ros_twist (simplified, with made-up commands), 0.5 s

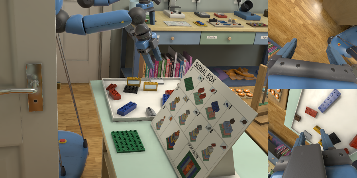R 559 -162 156, 41 14 -90, -56 -74 -37, 50. L 521 342 196, 14 0 -99, -68 -73 -10, 94. Base. Camera 470 -1627 673, 0 91 -41, 100 3 7

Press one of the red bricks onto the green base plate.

right_twist: {linear: {x: 0.101, y: -0.018, z: -0.082}, angular: {x: -0.56, y: -0.56, z: 1.14}}
right_gripper: {position: 0.050}
left_twist: {linear: {x: 0.000, y: 0.000, z: 0.000}, angular: {x: 0.00, y: 0.00, z: 0.00}}
left_gripper: {position: 0.094}
cmd_vel: {linear: {x: 0.000, y: 0.000}, angular: {z: 0.000}}
